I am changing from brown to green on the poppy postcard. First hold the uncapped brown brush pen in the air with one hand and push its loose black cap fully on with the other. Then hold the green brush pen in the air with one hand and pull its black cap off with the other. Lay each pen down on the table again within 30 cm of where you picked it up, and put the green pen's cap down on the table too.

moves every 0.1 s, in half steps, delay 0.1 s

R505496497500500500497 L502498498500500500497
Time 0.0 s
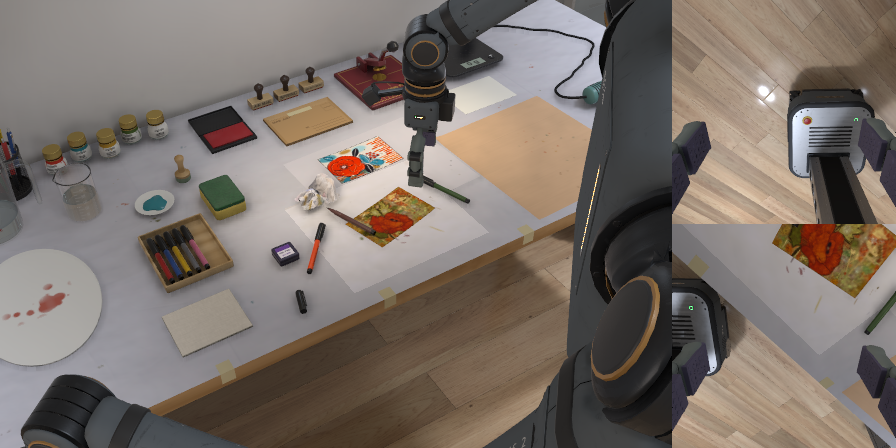C541 R528695512501600500527500596106e592589495 L437695348500600500527500596106e514651326

R502494500500502500500e515526495 L501494506504502501500
R497496504500504500487e536572483 L502490521508504500488
R486498509502508502500e538616471 L503478547519508498500
R475502513502512502486 L503466578527510497488
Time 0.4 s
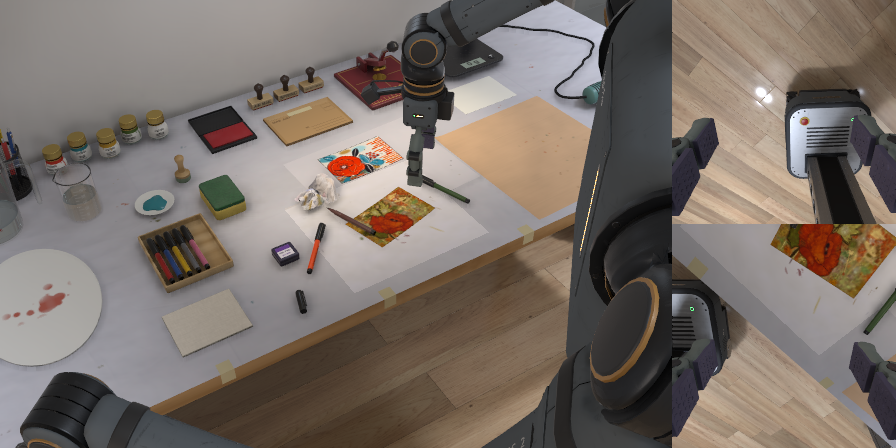C541 R528695513501600500528500596094e594593494 L437694350500600503529497596094e514651327

R466504518502516500500 L502454602537514497500
R460506519502518500485 L502450616542516496486
R455506520502520500500 L503448621544518494500
R455504520502520502485 L503446623546518495486
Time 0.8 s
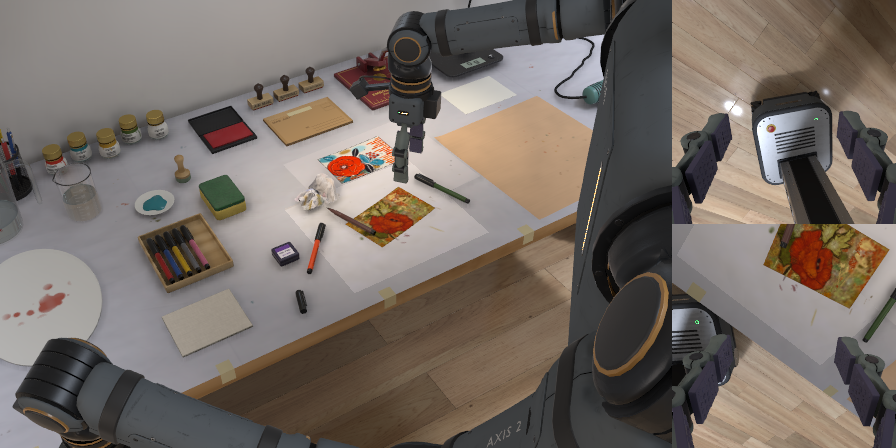C541 R522696516500600500537500593074e596615487 L437687368503597523536478591076e512649331

R455504522502522502500 L503444623546518495500
R457504522502522502484 L504442623547518497487
R457504522502520500500 L504442623547518497500
R457504522504520501484 L504442623547518497486
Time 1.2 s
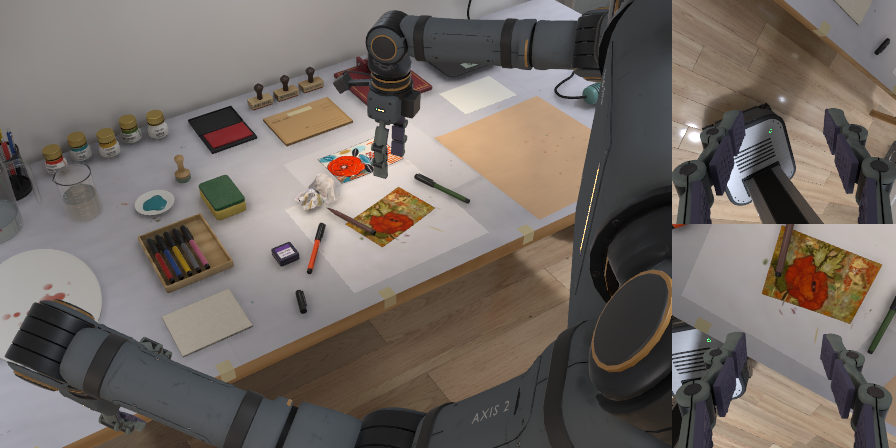C541 R514697520499600500548501587054e587627482 L437678390510588547544454577058e508644337

R457504522504520501500 L504442623546518495500
R457504524504520503486 L504442623546518495487
R457502522502520502500 L505444619545518497500
R459502523502520502493 L504444615545518497494
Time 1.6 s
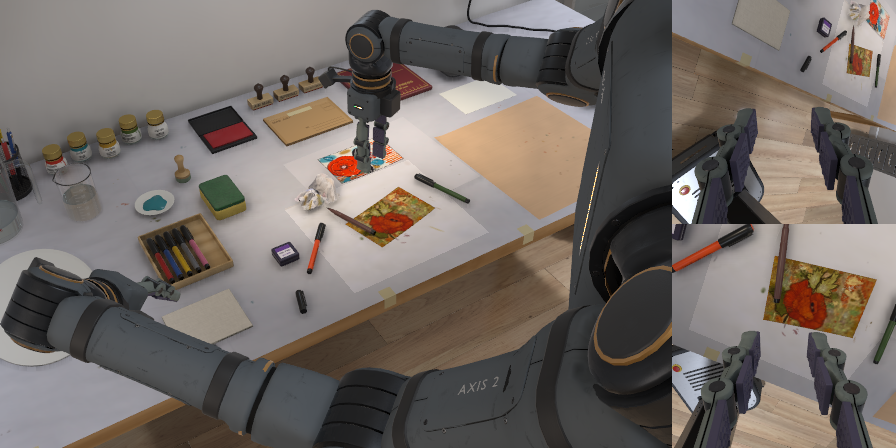C541 R506698525499600501558500581034e576632479 L438669411519572566550435557039e503639343

R466502518502516502500 L504452596539514497500
R473500513502512500500 L502462572529510498500
R485498505 L504476542518506500500
R494496501502504500500 L502486519510502500500
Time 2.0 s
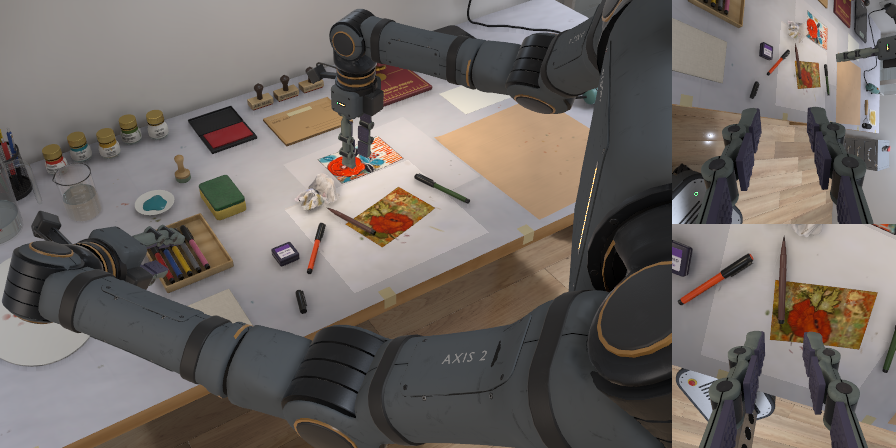C541 R500699528498600501566500576030e566633477 L438661428526557578553424538036e498631348

L504494503
hold
hold
hold
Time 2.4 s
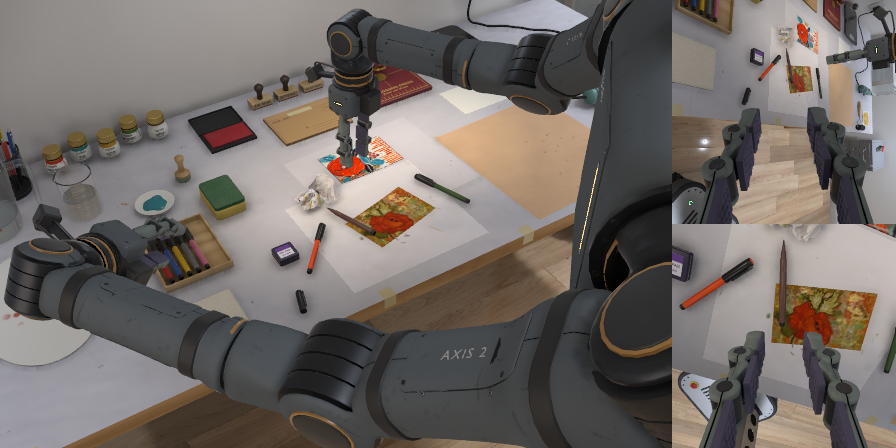C541 R500699528498600501566500575030e565633477 L438660429527555579553423535036e497629349

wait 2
R503496496 L503496494
R505494495
hold
L503496494
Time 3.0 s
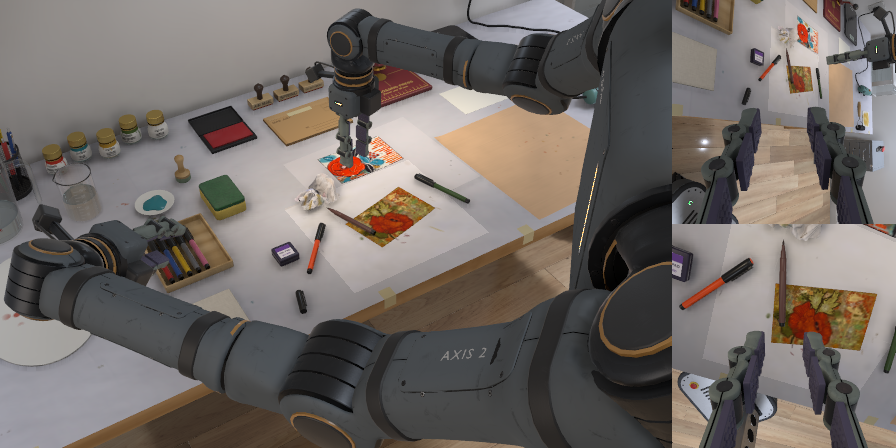C541 R500699528498600502566500575030e565633477 L438660429526555579553423536036e497629349

hold
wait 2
R501500496 L503502496
R501512496e494516499 L503512496e496510501
R501528496e494534499 L503528496e496526501
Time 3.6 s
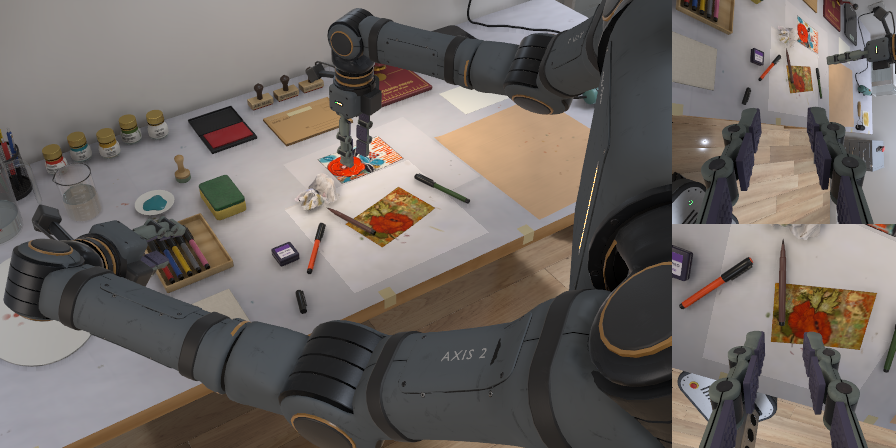C541 R500699528498600502566500575030e565633477 L438660429526555579553423536036e497630349

R502546498e494548499 L502546498e496542501
R502558498e491554496 L502560498e496546501
R502560498e491554496 L502562498e496546501
R503554496e493554497 L503556496e496546501
